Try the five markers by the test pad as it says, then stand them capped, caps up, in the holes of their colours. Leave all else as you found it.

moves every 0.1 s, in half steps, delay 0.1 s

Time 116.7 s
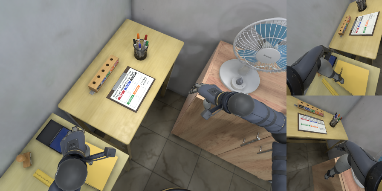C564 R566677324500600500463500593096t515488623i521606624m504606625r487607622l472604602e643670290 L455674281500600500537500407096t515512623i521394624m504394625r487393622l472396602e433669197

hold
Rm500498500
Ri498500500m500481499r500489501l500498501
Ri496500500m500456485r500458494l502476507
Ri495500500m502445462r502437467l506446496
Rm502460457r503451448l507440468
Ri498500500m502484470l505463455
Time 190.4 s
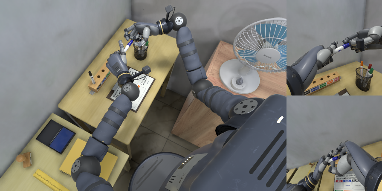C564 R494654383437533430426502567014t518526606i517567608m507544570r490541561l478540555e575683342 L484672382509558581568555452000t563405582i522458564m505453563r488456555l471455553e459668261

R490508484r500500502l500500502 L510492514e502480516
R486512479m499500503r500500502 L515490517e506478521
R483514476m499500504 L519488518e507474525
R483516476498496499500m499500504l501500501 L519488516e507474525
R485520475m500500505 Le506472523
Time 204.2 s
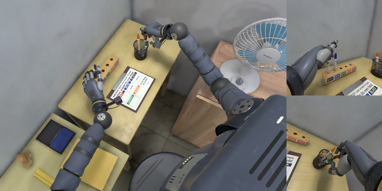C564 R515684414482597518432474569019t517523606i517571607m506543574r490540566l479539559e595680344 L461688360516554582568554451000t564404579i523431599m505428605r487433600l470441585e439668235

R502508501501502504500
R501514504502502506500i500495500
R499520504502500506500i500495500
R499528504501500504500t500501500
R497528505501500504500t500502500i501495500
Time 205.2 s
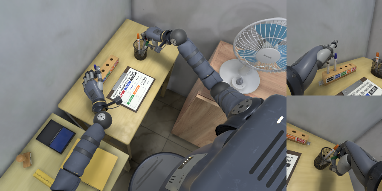C564 R515691415477595519434470569003t518532606i519558608m506543574r490540566l479539559e596683340 L461688360516554582568554451000t564404579i523431599m505428605r487433600l470441585e439668235

R502472499t502513493i503488492m500500498r500500498l500500498
R502444499t503522486i505481484m500500497r500500497
R501420498t502522485i505479483m500500497r500500497l501500497
R501408496498500501500t501520488i505480487m500500497r500500497
R497410490493500504500t500516491i504484490m500500497r500500497l501501498
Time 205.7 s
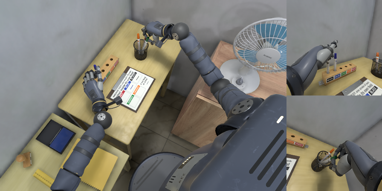C564 R515680415477595519434470569002t519534606i518557608m507543571r490540563l479539557e595680344 L461688360516554582568554451000t564404579i523431599m505428605r487433600l470441585e439668235

R490430484486498510500t499512493i503487492m500500497r500500497l500500498
R484454477481496513500m500500497r500500497l500500498
R477476469474496517500m500500497l500500498
R472488466470496520500m500500497r500501497l500501498
R470494465469496523500
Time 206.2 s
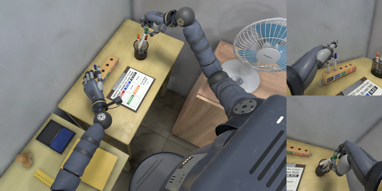C564 R512664410467594505435474571002t519534607i518557609m507544566r490540559l479540554e590675349 L461688360516554582568554451000t564404579i523431599m505428605r487433600l470441585e439668235

R470494465469496523500m500501498l500501498 L502498501
R470494465469496523500 L505496505
R470494465469496523500t499512493m500501498r500501499l500501499 L508494506
R470494465469494523500 L508494508
R470494465469494523500 L508494508e499492513
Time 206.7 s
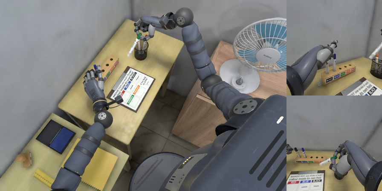C564 R503662399449583478437482576002t519534607i518557609m507545563r490541557l478541551e584679346 L461687361516554582568554451000t564404579i523431599m505428605r487433600l470441585e439668236

R472496464468496521500r499502499 L508494508
R472496464468496521500 L508494508500502500500
R469496463469496523500e466524472 L510494508
R469496463469496523500 L508492508
R473498468472496520500 L508494508
